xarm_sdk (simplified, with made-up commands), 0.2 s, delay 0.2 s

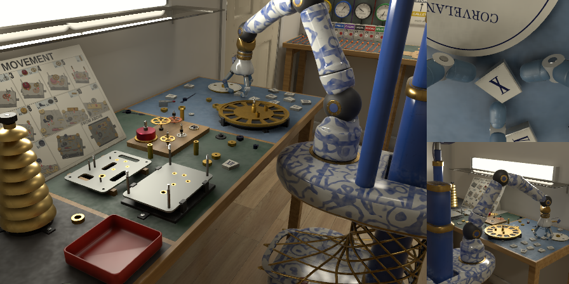R 498 -194 784, 9 0 -100, -95 -32 -8, 46, tips 0 -31 132, 27 16 132, -27 16 132. Base. Camera -143 1204 1269, 43 -80 -41, -88 -48 2
arm.set_servo_cartesian([498.0, -194.4, 784.4, -175.1, -1.7, -71.7])
arm.set_gripper_position(277)
arm.move_thumb(0.0, -30.9, 132.4)
arm.move_index(27.1, 15.8, 132.3)
arm.move_middle(-27.1, 15.7, 132.3)
base.move(0.0, 0.0, 0.0)

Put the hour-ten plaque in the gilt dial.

arm.set_servo_cartesian([498.1, -194.4, 778.3, -175.1, -1.7, -71.7])
arm.set_gripper_position(280)
arm.move_thumb(0.0, -31.4, 132.5)
arm.move_index(27.2, 15.8, 132.2)
arm.move_middle(-27.3, 15.7, 132.2)
